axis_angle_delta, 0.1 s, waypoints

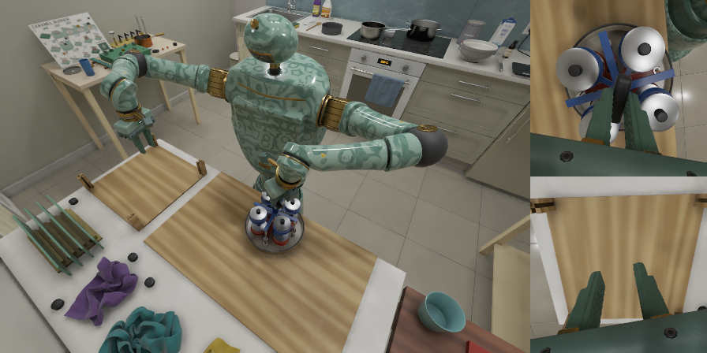R 433 -317 238, 0 0 -100, 100 8 0, 32. L 398 166 185, -7 -23 -97, -88 48 -5, 14. Base. Camera 808 335 773, -60 -31 -74, -46 89 0

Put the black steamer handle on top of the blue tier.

right position: -0.1 0.0 0.1; rotation: 0.03 -0.99 -0.10 0.3; gripper: 3.3
left position: -0.1 0.2 -0.4; rotation: 0.93 0.08 0.35 0.5; gripper: 0.0
base: 0.0 0.0 0.0
